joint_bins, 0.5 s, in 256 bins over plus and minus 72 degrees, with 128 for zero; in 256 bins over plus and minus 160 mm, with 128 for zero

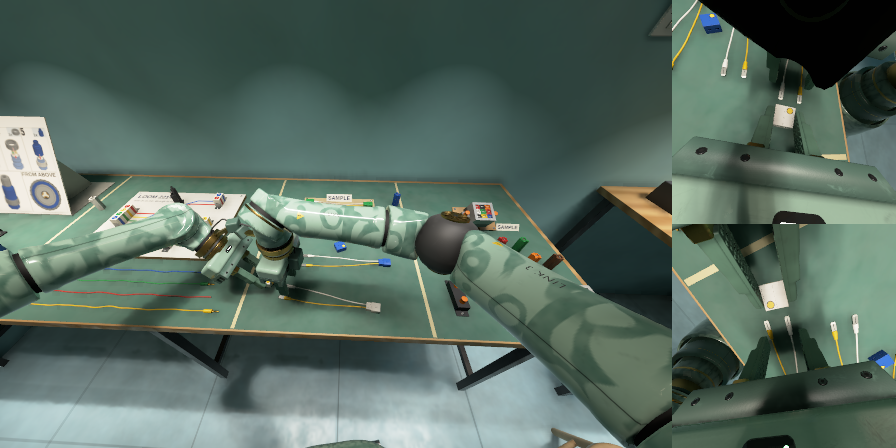R joints 81 -3 -83 77 -148 114 147, 468 75 44, -1 -1 -100, 96 -29 0, 41. L joints 82 45 -92 86 145 -72 116, 488 134 37, -22 -68 -70, -95 31 0, 26. Torso joints 269. Base. Camera 176 -8 507, 71 -8 -70, -10 -99 0

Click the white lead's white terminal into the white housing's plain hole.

127 129 128 128 128 127 128 96 128 129 128 128 128 129 128 1 128 128 128 128
